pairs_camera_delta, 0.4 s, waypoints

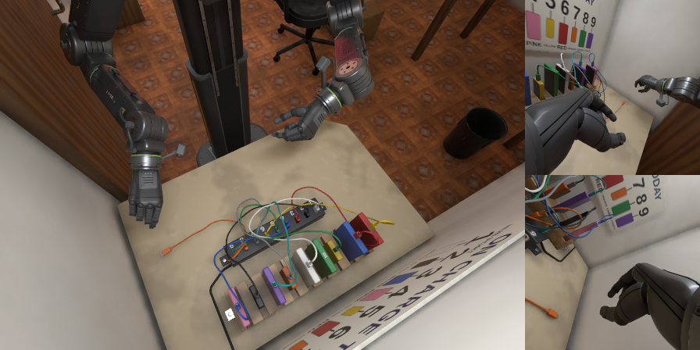R -248 100 625, -27 82 51, 38 58 -72, 9, tips 13 24 104, 13 54 105, 5 37 62, -8 34 55, -18 33 50. L 35 -112 664, -86 10 50, 13 -91 40, 12, tips 12 -22 104, 12 -57 105, 5 -37 62, -8 -34 56, -18 -33 50. Base. Camera 759, 1 -43 -90

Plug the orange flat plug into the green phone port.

R: position x=-10 y=+35 z=+60 rotation rx=+7.9 ry=-18.1 rz=+4.3 grip=-1 thumb thumb_x=+0 thumb_y=+0 thumb_z=+0 index index_x=+0 index_y=+0 index_z=+0 middle middle_x=+0 middle_y=+0 middle_z=+0 ring ring_x=+0 ring_y=+0 ring_z=+0 little little_x=+0 little_y=+0 little_z=+0 | L: position x=+3 y=+17 z=+35 rotation rx=-7.4 ry=+2.7 rz=+3.0 grip=+1 thumb thumb_x=+0 thumb_y=+0 thumb_z=+0 index index_x=+0 index_y=+0 index_z=+0 middle middle_x=+0 middle_y=+0 middle_z=+0 ring ring_x=+0 ring_y=+0 ring_z=+0 little little_x=+0 little_y=+0 little_z=+0 | base forward=+0 left=+0 turn_left=+0.0
